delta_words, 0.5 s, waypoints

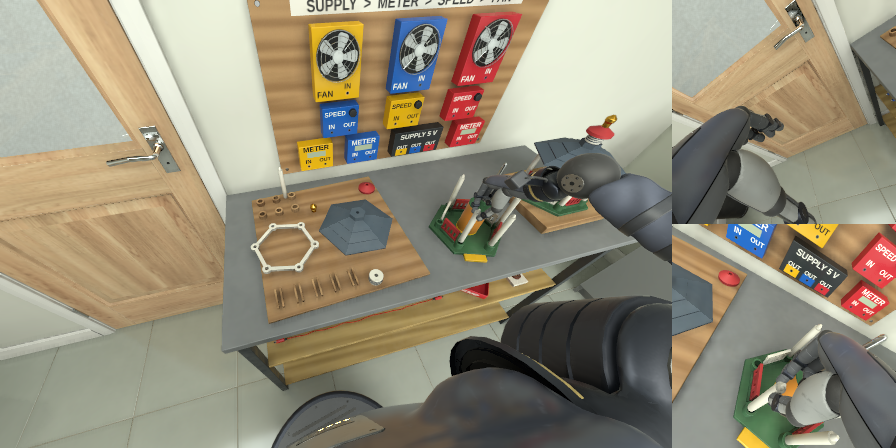R 351 446 421, -14 99 -1, -14 -1 99, 2, tips 16 35 125, 16 59 126, 6 44 67, -10 42 59, -22 40 54. L -462 284 120, 0 100 0, 41 0 -91, 96, tips 15 12 123, 21 -106 124, 4 -106 125, -13 -107 122, -28 -104 102. Base. Camera 596, 0 76 65, 100 0 0

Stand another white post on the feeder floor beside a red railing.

R right 2 down 12 close 1t500507498i501493498m500500500r500499501l501499502 L right 0 B500500500
